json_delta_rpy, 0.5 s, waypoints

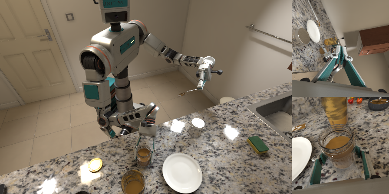R 494 -569 42, 18 -85 -50, -98 -21 0, 75. L 670 -157 274, -3 -100 -7, -40 -5 92, 2. Camera 663 -922 821, -30 68 -67, 92 40 0

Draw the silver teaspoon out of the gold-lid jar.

{"right": {"position": {"x": 0.0, "y": 0.0, "z": -1.0}, "rotation": {"roll": -0.1, "pitch": 0.0, "yaw": 0.0}, "grip": 0.79}, "left": {"position": {"x": -0.3, "y": 0.3, "z": 0.3}, "grip": 0.00}}
